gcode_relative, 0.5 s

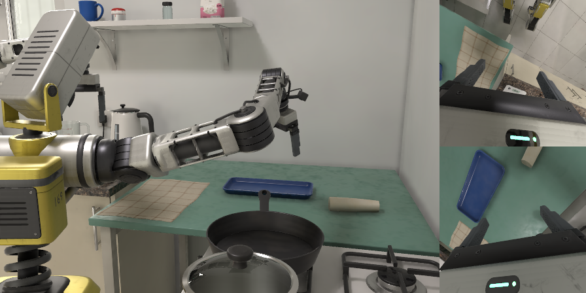R 295 -618 225, 30 -19 -94, -83 -53 -15, 110. L 278 -35 316, 0 0 -100, 0 100 0, 110. Base. Camera -898 -419 484, 98 -1 -21, -1 -100 -1

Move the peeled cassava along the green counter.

T1 G91 G1 X7.0 Y-109.4 Z-78.8 A-4.8 B-6.6 C-28.0 S110.0
